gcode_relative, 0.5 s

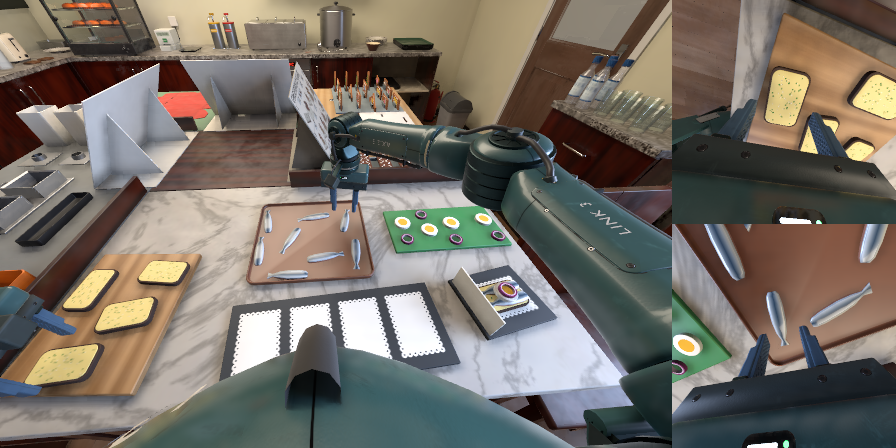R 596 -60 47, -1 -1 -100, 21 98 -1, 43. L 252 434 63, 2 -1 -100, 100 8 2, 74. Base. Camera 110 -5 468, 70 -5 -71, -7 -100 0

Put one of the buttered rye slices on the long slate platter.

T1 G91 G1 X0.0 Y0.0 Z0.0 A0.0 B0.0 C0.0 S34.7
T2 G91 G1 X1.3 Y2.2 Z-14.2
